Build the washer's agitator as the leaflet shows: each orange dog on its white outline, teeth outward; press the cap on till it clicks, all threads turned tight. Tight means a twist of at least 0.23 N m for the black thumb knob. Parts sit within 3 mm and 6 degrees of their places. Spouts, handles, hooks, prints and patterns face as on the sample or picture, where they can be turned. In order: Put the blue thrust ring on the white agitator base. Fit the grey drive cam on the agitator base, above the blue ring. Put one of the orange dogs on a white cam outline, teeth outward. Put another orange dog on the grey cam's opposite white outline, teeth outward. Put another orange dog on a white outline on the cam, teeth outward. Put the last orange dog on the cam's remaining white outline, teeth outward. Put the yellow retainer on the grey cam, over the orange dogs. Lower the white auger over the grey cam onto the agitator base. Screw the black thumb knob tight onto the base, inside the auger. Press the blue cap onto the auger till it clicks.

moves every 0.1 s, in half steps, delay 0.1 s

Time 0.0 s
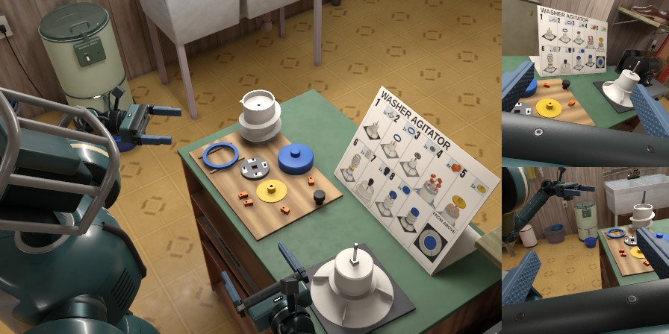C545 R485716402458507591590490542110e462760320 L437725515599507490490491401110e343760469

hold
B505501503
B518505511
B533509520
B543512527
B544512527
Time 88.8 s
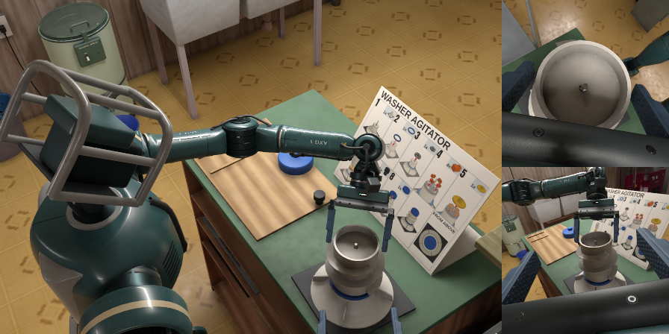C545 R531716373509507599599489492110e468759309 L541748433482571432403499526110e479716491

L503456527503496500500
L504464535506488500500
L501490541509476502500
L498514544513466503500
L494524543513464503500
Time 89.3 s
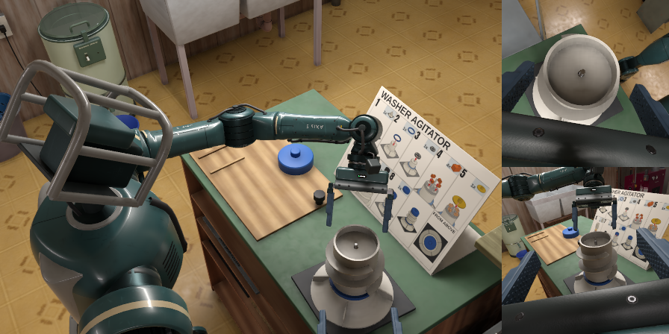C545 R531716373509507599599489492110e468759309 L541742441490575434401497513110e475714501

L494524543513466503500
L494526543513466503500
L494526543513464503500
L494526543514464505500
L494524543514466505500
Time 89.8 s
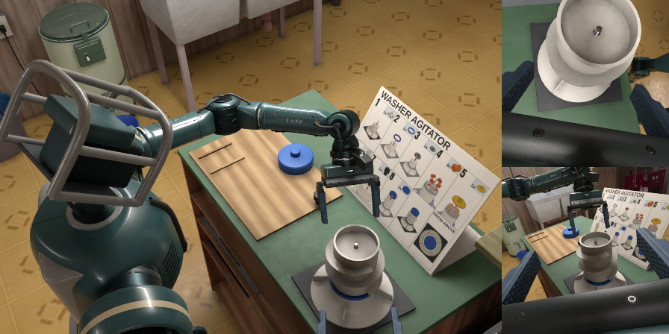C545 R531716373509507599599489492110e468759309 L540749453508582444402494479110e466715513

L493526544513466503500
L493526544513466503500
L493526544513464506500
L493524544513464506500
L492524546512466508500
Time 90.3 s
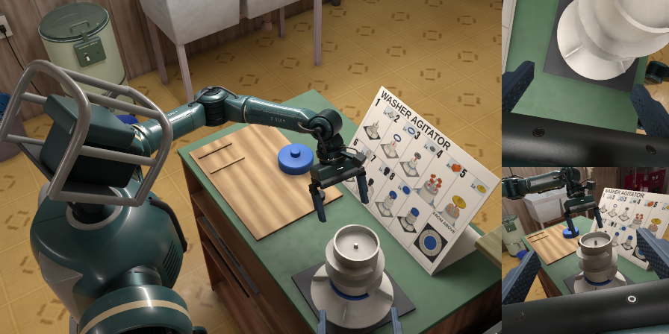C545 R531716373509507599599489492110e468759309 L538756465520589459415495447110e460715521

L490524545510466509500e481488518
L490526545510464509500
L490526545509464508500
L489526543508466509500
L489524546508466512500
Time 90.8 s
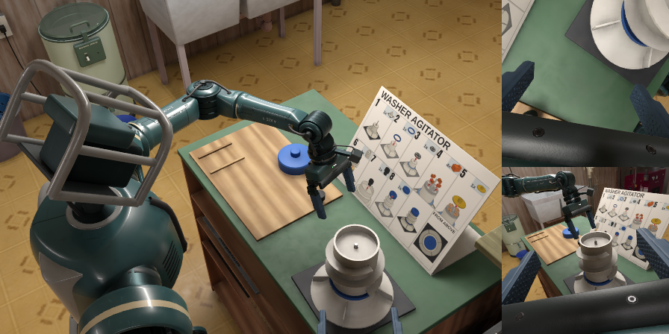C545 R531716373509507599599489492110e468759310 L535763477524594475437495422110e455713525

L489524543508466512500
L489524543508464512500
L487526545507464514500
L489524543507466514500
L487524542507466514500
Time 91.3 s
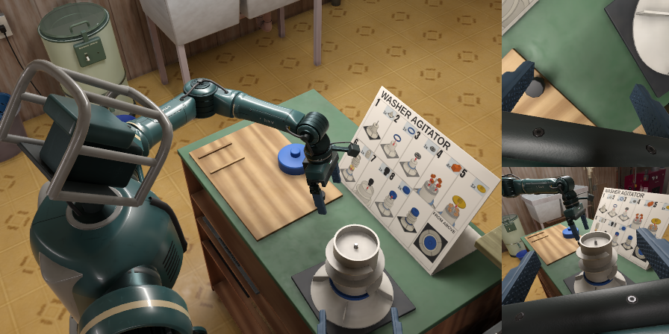C545 R531716373509507599599489492110e468759310 L532769489518598488467495406110e454713526

L487524542505466512500
L487524542504464514500
L487524542504464514500
L487524539505466512500
L487522536505468512500
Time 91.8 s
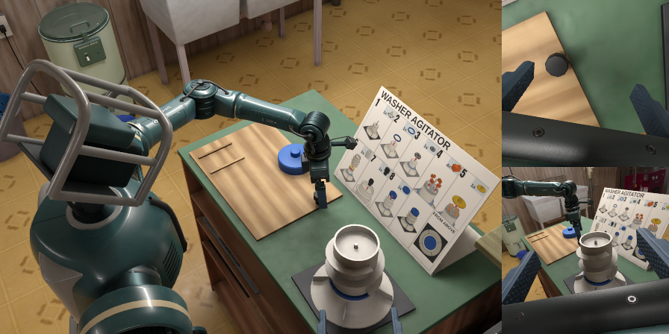C545 R531716373509507599599489492110e468759310 L528776500508600496500496400110e453714526

L489518533504472511500
L492514525503480508500
L494508516502488504500
L498504509500492503500
L499502504
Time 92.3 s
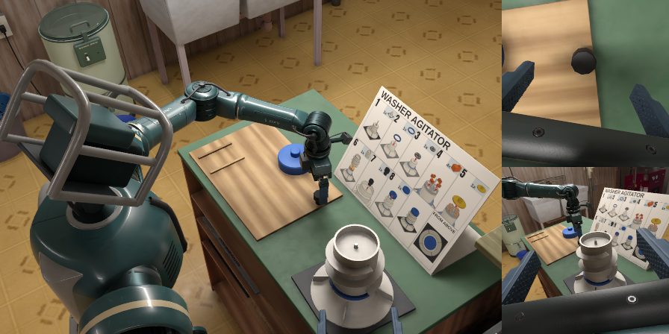C545 R531716373509507599599489492110e468759310 L526780507501600500520499402110e454715526

hold
hold
L500504500501500499460
L500508500501500499460
L500510500500500500460
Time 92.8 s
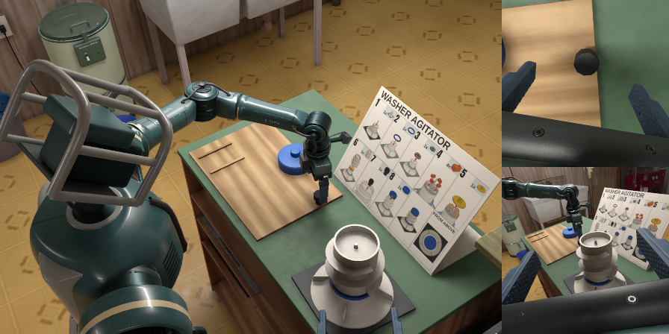C545 R531716373509507599599489492110e468759310 L526781507501600500521500402098e454716526

L503510500500502500460
L503512500500502500460
L503512500500500500466
L501510501
L501510501
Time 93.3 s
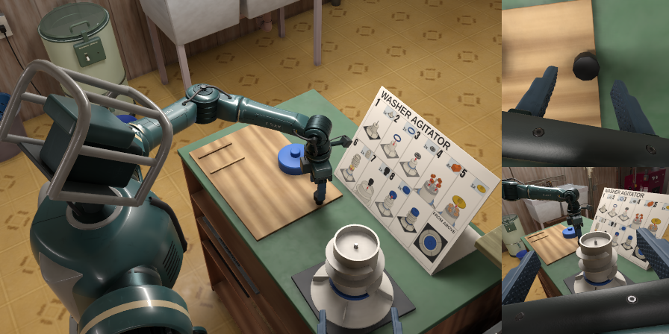C545 R531716373509507599599489492110e468759310 L526784507500600500520500402053e454717525

L501510499
L501512499
L503514500
L501516501
L503520500
